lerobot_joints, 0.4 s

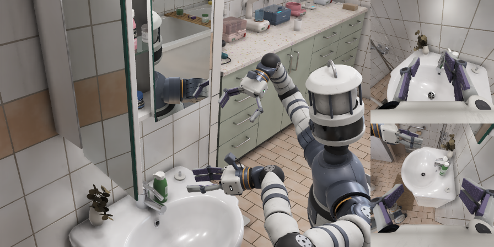R joints 150 85 105 123 123 80 -1, 321 -243 289, 58 55 -60, 75 -65 14, 120. L joints 126 39 92 135 38 77 86, 468 39 210, 90 -31 -30, -33 -94 0, 58. Torso joints 404. Camera 522 1049 999, -2 -86 -50, -100 2 0
{"right_j1.pos": 150.1, "right_j2.pos": 85.4, "right_j3.pos": 104.7, "right_j4.pos": 122.8, "right_j5.pos": 123.0, "right_j6.pos": 80.2, "right_j7.pos": -1.2, "right_grip.pos": 100, "left_j1.pos": 126.4, "left_j2.pos": 39.1, "left_j3.pos": 92.1, "left_j4.pos": 134.8, "left_j5.pos": 38.3, "left_j6.pos": 77.2, "left_j7.pos": 86.4, "left_grip.pos": 49, "t1.pos": 403.7}

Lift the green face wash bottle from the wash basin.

{"right_j1.pos": 150.0, "right_j2.pos": 85.5, "right_j3.pos": 104.7, "right_j4.pos": 122.8, "right_j5.pos": 123.1, "right_j6.pos": 80.1, "right_j7.pos": -1.4, "right_grip.pos": 100, "left_j1.pos": 113.1, "left_j2.pos": 25.1, "left_j3.pos": 81.9, "left_j4.pos": 126.4, "left_j5.pos": 6.8, "left_j6.pos": 79.3, "left_j7.pos": 96.7, "left_grip.pos": 49, "t1.pos": 403.7}
